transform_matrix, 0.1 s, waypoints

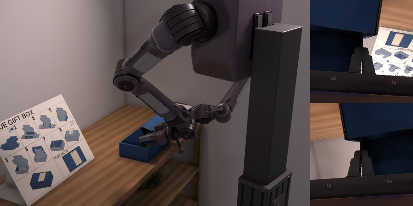R 469 -129 900, 90 24 -37, -23 97 7, 2. L 417 51 901, 88 29 -37, -34 94 -6, 2. Base. Camera -708 1177 1642, 64 -68 -35, -73 -68 0
right matrix: -0.374 -0.229 0.899 0.469 -0.023 0.971 0.238 -0.129 -0.927 0.069 -0.368 0.900; gripper: 0.002
left matrix: -0.331 -0.339 0.881 0.417 -0.179 0.939 0.294 0.051 -0.926 -0.060 -0.371 0.901; gripper: 0.002
base: 0.000 0.000 0.000

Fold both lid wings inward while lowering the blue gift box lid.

right matrix: -0.379 -0.227 0.897 0.471 -0.023 0.972 0.236 -0.129 -0.925 0.069 -0.373 0.900; gripper: 0.015
left matrix: -0.334 -0.340 0.879 0.416 -0.181 0.939 0.294 0.050 -0.925 -0.061 -0.375 0.901; gripper: 0.004
base: 0.001 -0.001 0.000
